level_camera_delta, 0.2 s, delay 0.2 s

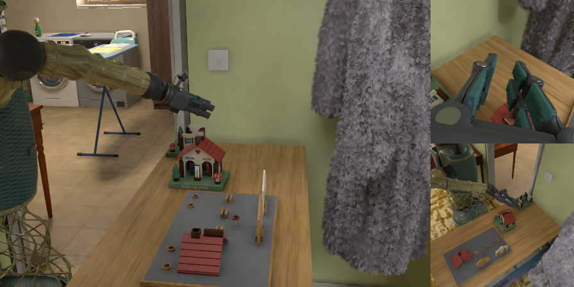R -44 424 1585, 77 46 44, 39 20 -90, 26. Camera 1469, -1 33 94, 100 2 0

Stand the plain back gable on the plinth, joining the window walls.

R534500403493471486500
